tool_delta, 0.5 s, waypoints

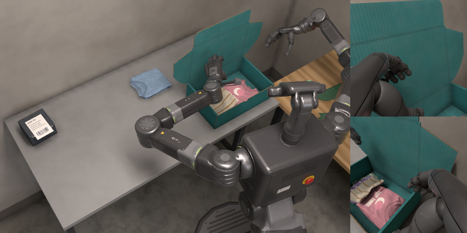R 510 1324 1388, -35 78 -52, -83 0 56, 83, tips 15 -2 124, 21 96 125, 4 96 125, -13 96 122, -27 93 108. L 253 1329 1262, 39 70 60, 27 54 -80, 62, tips 15 -8 125, 21 -86 125, 4 -86 125, -13 -86 121, -27 -88 109. Base. Camera 1560, 3 80 60, 100 -3 0

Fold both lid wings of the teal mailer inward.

R461540456474519526500t500500500i500500500m500500500r500500500l499504498 L490487486521496486501t500500500i500500500m500500500r500501500l500500500 B500500500
